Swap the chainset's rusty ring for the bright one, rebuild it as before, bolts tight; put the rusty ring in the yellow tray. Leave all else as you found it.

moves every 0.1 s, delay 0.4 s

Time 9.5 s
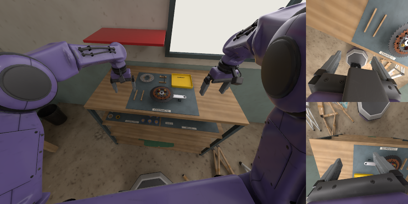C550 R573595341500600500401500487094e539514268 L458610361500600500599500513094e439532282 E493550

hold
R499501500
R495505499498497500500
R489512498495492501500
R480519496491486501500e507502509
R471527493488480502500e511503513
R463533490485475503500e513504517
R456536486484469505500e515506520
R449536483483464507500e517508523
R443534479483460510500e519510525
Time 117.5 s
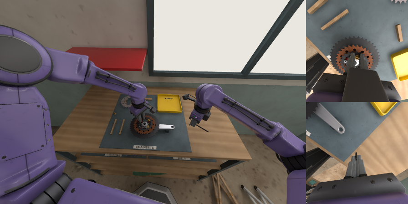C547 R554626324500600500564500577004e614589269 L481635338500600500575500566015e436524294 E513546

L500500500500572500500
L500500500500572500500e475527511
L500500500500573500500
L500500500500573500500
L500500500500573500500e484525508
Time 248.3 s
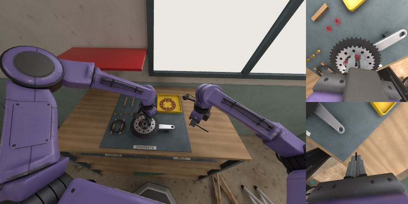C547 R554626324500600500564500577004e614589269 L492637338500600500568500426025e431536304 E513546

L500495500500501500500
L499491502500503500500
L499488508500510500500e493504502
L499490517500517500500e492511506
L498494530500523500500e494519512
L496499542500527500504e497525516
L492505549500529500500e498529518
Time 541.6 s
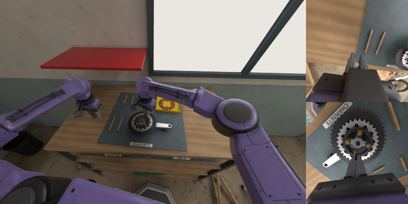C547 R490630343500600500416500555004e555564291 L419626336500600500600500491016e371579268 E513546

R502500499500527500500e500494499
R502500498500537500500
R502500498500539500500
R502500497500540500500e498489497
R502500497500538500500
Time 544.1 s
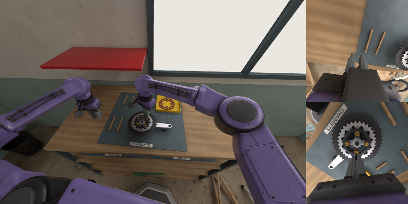C547 R489627342500600500412500547004e555563291 L419626336500600500600500491016e371579268 E513546

R496501500500442499500e496517502
R497503500500448499500
R498505500500457500500
R500504500500472500500
hold
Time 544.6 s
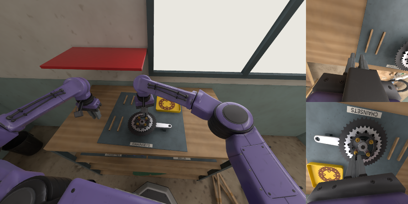C547 R487627342500600500409500459004e555570292 L419626336500600500600500491016e371579268 E513546

R500500500
hold
hold
hold
hold
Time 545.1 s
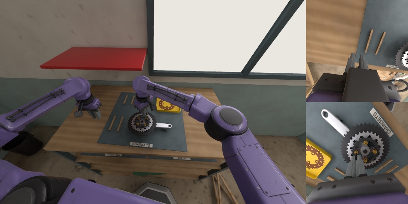C547 R487628343500600500432500426004e554573292 L419626336500600500600500491016e371579268 E513546

R501501500
R501502500
R501503500
R500503500
R500504500
R500504500
R500503500500505500500
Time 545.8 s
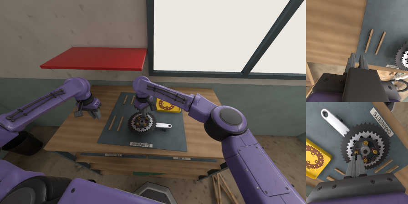C547 R487629343500600500432500427004e554573292 L419626336500600500600500491016e371579268 E513546

R501502500500511500500
R502500501500522500500e501499500
R502500501500530500500
R502500501500526500500
R501500500500515500500
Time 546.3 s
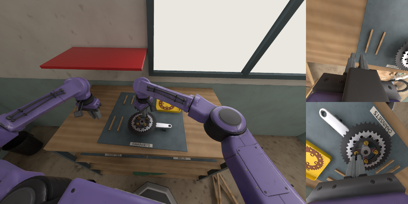C547 R487630343500600500428500430004e554574292 L419626336500600500600500491016e371579268 E513546

hold
R500500500499503500500
hold
hold
R501500500500513500500
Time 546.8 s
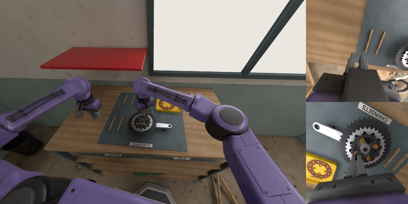C547 R488630343500600501412500453004e555572292 L419626336500600500600500491016e371579268 E513546

R502500500500524500500
R503500501499532501500e502493499
R503500500499532501500
R502500500499523500500
R501500500499513500500
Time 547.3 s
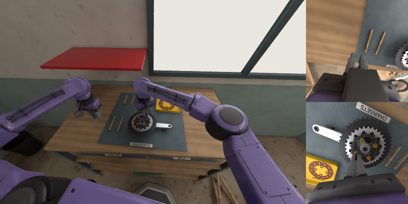C547 R488630343500600501407501464004e554571292 L419626336500600500600500491016e371579268 E513546

hold
hold
hold
R501500500499514501500
R502500500499524501500e502498500
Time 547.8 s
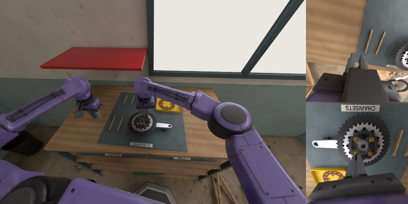C547 R489630344500600501400500491005e555569292 L419626336500600500600500491016e371579268 E513546

R503500500499532501500
R503500499499531500500
R502500499498523500500
hold
R501500500499507501500
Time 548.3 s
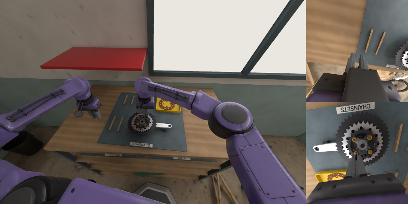C547 R489631344500600501401500511005e555568292 L419626336500600500600500491016e371579268 E513546

hold
hold
R500500500499493501500
R499499500499485501500e502506500
R499496500500486501500
